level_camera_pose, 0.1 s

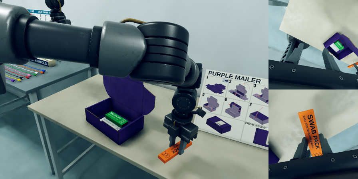R 166 482 490, 0 100 0, 61 0 -79, 32. L -370 221 944, 9 99 -14, 98 -12 -19, 54. Base. Camera 567, 1 45 89, 100 -2 0
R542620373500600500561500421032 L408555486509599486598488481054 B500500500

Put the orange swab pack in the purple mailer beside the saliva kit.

R529614381499600500539500408000 L407555486509599486598488481054
